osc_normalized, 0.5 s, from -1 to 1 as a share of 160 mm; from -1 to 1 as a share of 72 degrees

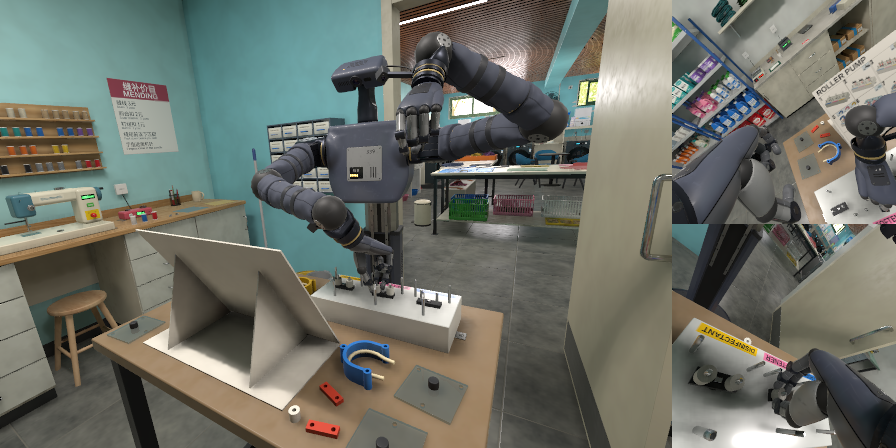R 482 124 85, 11 18 -98, -87 50 0, 10, tips 15 33 124, 24 58 126, 6 58 125, -11 43 56, -22 42 51. L 538 218 385, 0 -1 -100, -99 14 0, 29, tips 16 -16 107, 16 -77 108, 6 -44 74, -10 -40 66, -21 -39 59. Base. Camera 1143 305 415, -90 -37 -25, -36 93 -7

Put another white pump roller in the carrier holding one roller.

[0.001, 0.001, -0.005, 0.000, 0.000, 0.000, 0.59, -0.012, -0.074, 0.014, 0.007, 0.064, 0.007, 0.000, 0.050, 0.007, 0.000, 0.000, 0.000, 0.000, 0.000, 0.000, 0.000, 0.000, 0.000, 0.000, 0.000, 0.000, 0.39, 0.000, 0.000, 0.000, 0.000, 0.000, 0.000, 0.000, 0.000, 0.000, 0.000, 0.000, 0.000, 0.000, 0.000, 0.000, 0.000, 0.000, 0.000]
